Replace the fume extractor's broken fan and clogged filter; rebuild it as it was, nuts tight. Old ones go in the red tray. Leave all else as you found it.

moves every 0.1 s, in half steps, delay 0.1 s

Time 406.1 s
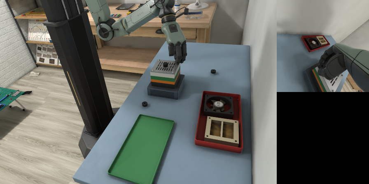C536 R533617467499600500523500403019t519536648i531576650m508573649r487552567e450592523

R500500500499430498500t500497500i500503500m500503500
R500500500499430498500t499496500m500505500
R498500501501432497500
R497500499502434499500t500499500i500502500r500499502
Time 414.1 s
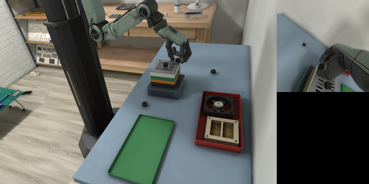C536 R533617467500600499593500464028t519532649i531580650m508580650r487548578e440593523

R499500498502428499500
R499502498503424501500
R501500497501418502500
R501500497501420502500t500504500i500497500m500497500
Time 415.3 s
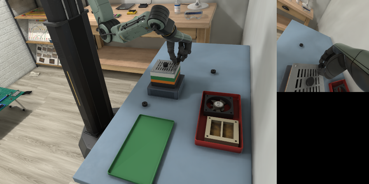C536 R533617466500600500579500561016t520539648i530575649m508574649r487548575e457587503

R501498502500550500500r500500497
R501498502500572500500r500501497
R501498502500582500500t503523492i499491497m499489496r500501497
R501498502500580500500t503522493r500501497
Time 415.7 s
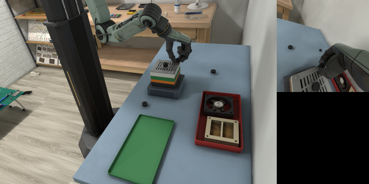C536 R533617467500600500597500523016t519539648i530573649m509574649r487549571e450590510

R501500502497576499500t503521493i499492498m499490496
R501498502497572499500t504520494i499493498r500501498
R500498500499570498500t505518495i499495499m499491497r500502499
R502500499500566500500t506516495r500502499
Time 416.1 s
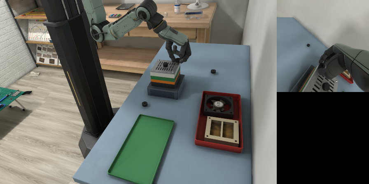C536 R533617467500600500594500467015t516539648i531572649m508575649r487550568e442593521

R502498499498566501500t506514496i498496499m500493497
R502498499498566501500t506512497m500494498
R502500499498566501500t506510497i499497499m500495498
R502500499498568501500
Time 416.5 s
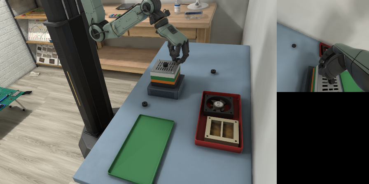C536 R533617467500600500567500425015t517539648i531573650m508574650r487552568e440593524

R502500499498570501500t506509498i499498499m500496498
R502500499500564500500
R501498497501554502500t507511497i498497499m500495498
R499498498501538502500t507513497m500493498
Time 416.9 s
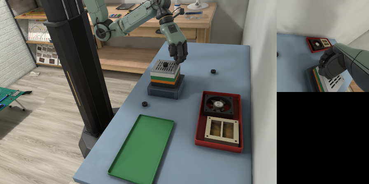C536 R534617467501600500524499403016t517539648i531573649m508574649r487552568e446593524

Rt508514496i499496499m500493497
hold
hold
R499500498499504503500t508513496
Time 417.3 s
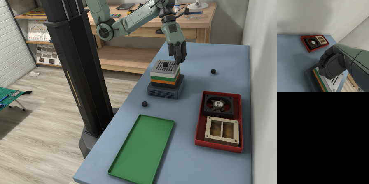C536 R534617467501600500513500401015t517539648i531573649m508574649r487552568e449592523

R499500498501516502500
R499498498501528502500
R499500498501534502500
R499500498500532500500t509514496i498495498
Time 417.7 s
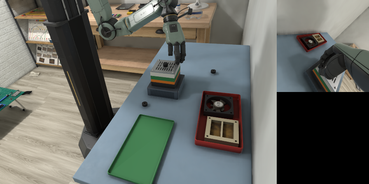C536 R534617467500600500499500400016t517539648i531573649m508574649r487552568e452591522

R497498499500520500500
R497498499501508502500t510516496
Rt511517495i498494498m499492497
hold
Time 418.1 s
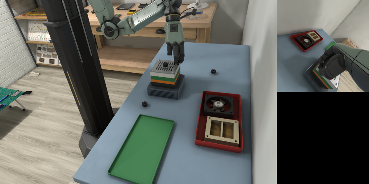C536 R534617467500600500487500401016t517539648i531573649m508574649r487552568e456591521

Rt508513497i499495499m500494498
Rt503504499i500498499m500498499
R497496499t500499500i500500499m500501500
Ri500501500m500501500
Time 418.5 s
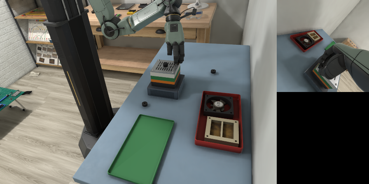C536 R534617467500600500487500401017t517538648i531573649m508574649r487552568e456590521

R500496500t500499500i499501500m500501500
Rm500502500
R500496500t500498500i500503500m500504500
R500490500t501493500i500508500m500507500r500499503
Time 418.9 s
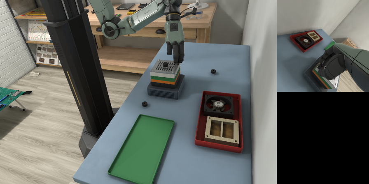C536 R534616467500600500486500401021t516536648i531575649m508576649r487552568e457590521

R498482501t502491500i500509500m500507500r500499506
R497474499t502494500m500505500r500499506
R493470495500496500500t502498500r500499506
R477478483500488500500r500498505
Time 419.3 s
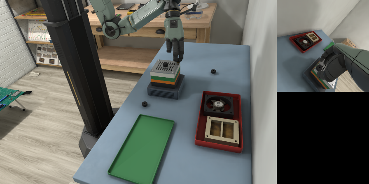C536 R533611467500600500487500401037t518528648i531584649m508584649r487550574e458590521

R458490467500480500500r500498505
R434496450500472500500
R420498440500464500500
R420500440500462500500
